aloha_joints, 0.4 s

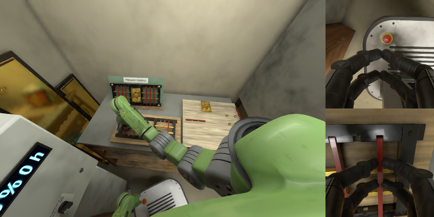R joints -27 22 30 55 138 127 100, 560 59 816, 5 9 -99, 47 88 11, 1, tips 19 -8 146, 18 9 146, -18 9 146, -18 -8 146. L joints -27 -32 -1 91 18 -68 136, 159 158 492, 0 0 -100, 0 -100 0, 0, tips 18 9 146, 18 -4 146, -18 -6 146, -18 7 146. Torso joints 655. Base. Head -22 50. Camera 102 -28 1497, 59 -24 -77, -38 -92 0
[-0.479, -0.553, -0.025, 1.582, 0.322, -1.179, 2.372, 0.00, 0.018, 0.009, 0.146, 0.018, -0.004, 0.146, -0.018, -0.006, 0.146, -0.018, 0.007, 0.146, -0.463, 0.386, 0.529, 0.953, 2.411, 2.224, 1.746, 0.01, 0.019, -0.008, 0.146, 0.018, 0.009, 0.146, -0.018, 0.009, 0.146, -0.018, -0.008, 0.146, 0.655, 0.000, 0.000, 0.000, -0.391, 0.879]

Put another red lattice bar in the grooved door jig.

[-0.481, -0.555, -0.024, 1.583, 0.322, -1.178, 2.375, 0.00, 0.018, 0.006, 0.145, 0.018, -0.001, 0.145, -0.018, -0.003, 0.144, -0.018, 0.003, 0.144, -0.500, 0.476, 0.495, 0.835, 2.321, 2.264, 1.743, 0.00, 0.018, 0.017, 0.131, 0.018, -0.029, 0.120, -0.018, -0.028, 0.120, -0.018, 0.029, 0.120, 0.655, 0.000, 0.000, 0.000, -0.391, 0.879]
